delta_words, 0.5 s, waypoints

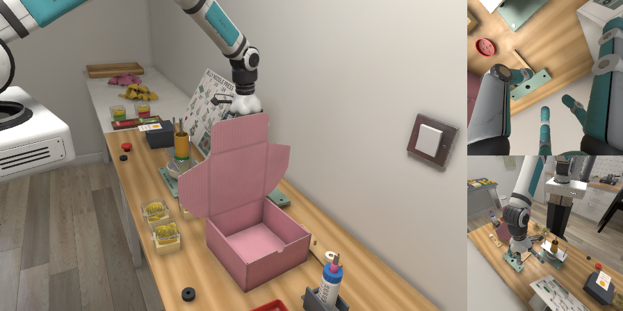R 54 435 979, 6 100 3, 89 -7 45, 69, tips 0 -46 146, 113 -37 129, 24 33 146, -24 33 146, -113 -37 129. Base. Camera 606, 1 46 89, 100 -3 0

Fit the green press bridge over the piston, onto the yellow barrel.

R right 70 down 59 near 65 tipaway 1 tipright 1 close 2t500504500i500500500m501501501r499500500l500500500 B500500500
